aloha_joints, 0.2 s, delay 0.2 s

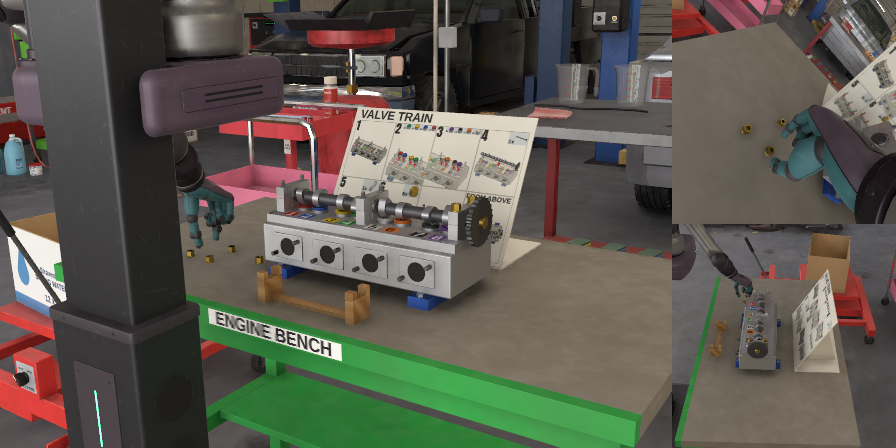R joints -97 91 -37 108 1 -19 89, 340 291 51, 0 0 -100, 99 13 0, 22, tips 15 21 124, 15 73 125, 7 43 74, -10 41 66, -22 39 59. Torso joints 915. Base. Camera -735 -825 499, 77 57 -27, 59 -81 -3
[-1.691, 1.588, -0.639, 1.885, 0.017, -0.332, 1.558, 0.23, 0.015, 0.021, 0.124, 0.015, 0.073, 0.125, 0.007, 0.043, 0.074, -0.010, 0.041, 0.066, -0.022, 0.039, 0.059, 0.915, 0.000, 0.000, 0.000]

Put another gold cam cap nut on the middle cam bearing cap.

[-1.698, 1.637, -0.647, 1.863, 0.004, -0.370, 1.578, 0.23, 0.014, 0.021, 0.124, 0.015, 0.073, 0.125, 0.007, 0.043, 0.074, -0.010, 0.041, 0.067, -0.021, 0.039, 0.059, 0.916, 0.000, 0.000, 0.000]
